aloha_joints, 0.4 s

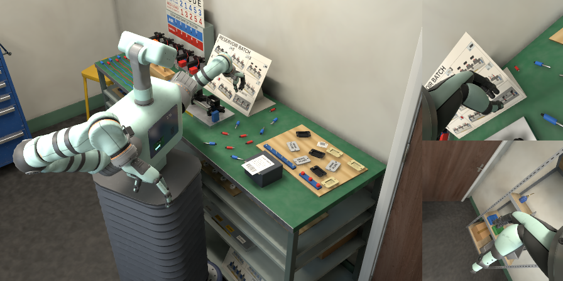R joints 43 127 -11 98 150 -93 41, 354 -433 504, 0 0 -100, 100 0 0, 81, tips 13 -10 103, 18 89 104, 3 90 105. L joints -34 30 72 130 80 -124 77, 77 627 166, -1 0 -100, -26 -97 0, 15, tips 12 -25 105, 20 -53 105, 5 -53 105. Torso joints 310. Base. Camera 899 -1059 1284, -40 69 -60, 88 48 -4
[-0.590, 0.515, 1.248, 2.272, 1.393, -2.158, 1.340, 0.18, 0.012, -0.025, 0.105, 0.020, -0.053, 0.105, 0.005, -0.053, 0.105, 0.757, 2.216, -0.185, 1.709, 2.620, -1.632, 0.710, 1.00, 0.013, -0.010, 0.103, 0.018, 0.089, 0.104, 0.003, 0.090, 0.105, 0.310, 0.000, 0.000, 0.000]

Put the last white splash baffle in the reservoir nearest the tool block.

[-0.429, 0.713, 0.944, 2.226, 1.338, -2.330, 1.758, 0.19, 0.013, -0.025, 0.105, 0.020, -0.053, 0.105, 0.005, -0.054, 0.105, 0.757, 2.216, -0.186, 1.709, 2.619, -1.631, 0.710, 1.00, 0.013, -0.010, 0.103, 0.018, 0.089, 0.104, 0.003, 0.090, 0.105, 0.310, 0.000, 0.000, 0.000]
